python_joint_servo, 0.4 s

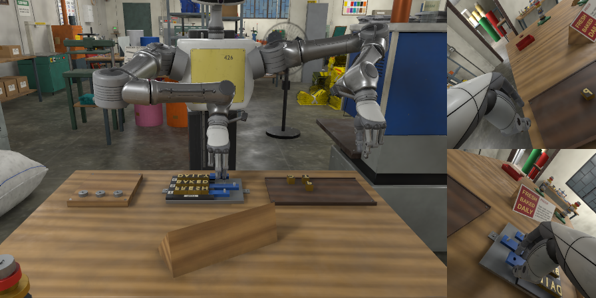R joints 76 37 -76 119 -136 99 -77, 514 -44 45, 2 -4 -100, 99 -17 2, 19, tips 15 32 135, 26 67 135, 7 67 135, -11 46 60. L joints 79 91 -95 126 51 -44 67, 604 372 132, 0 -1 -100, -100 9 0, 14, tips 15 -29 134, 16 -73 136, 7 -47 80, -11 -43 71. Torso joints 655. Base. Camera 1478 -184 478, -93 14 -34, 15 99 0
right.servo_j([1.324, 0.653, -1.326, 2.076, -2.377, 1.728, -1.345])
right.gripper.move(0.019)
right.move_thumb(0.015, 0.032, 0.135)
right.move_index(0.026, 0.067, 0.135)
right.move_middle(0.007, 0.067, 0.135)
right.move_ring(-0.011, 0.046, 0.060)
left.servo_j([1.373, 1.591, -1.655, 2.196, 0.898, -0.762, 1.177])
left.gripper.move(0.014)
left.move_thumb(0.015, -0.029, 0.134)
left.move_index(0.016, -0.073, 0.136)
left.move_middle(0.007, -0.047, 0.080)
left.move_ring(-0.011, -0.043, 0.071)
torso.move(0.655)
base.move(0.000, 0.000, 0.000)

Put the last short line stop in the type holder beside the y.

right.servo_j([1.314, 0.660, -1.345, 2.077, -2.399, 1.689, -1.372])
right.gripper.move(0.004)
right.move_thumb(0.016, 0.049, 0.129)
right.move_index(0.025, 0.058, 0.133)
right.move_middle(0.007, 0.059, 0.131)
left.move_index(0.016, -0.072, 0.136)
left.move_ring(-0.011, -0.043, 0.072)
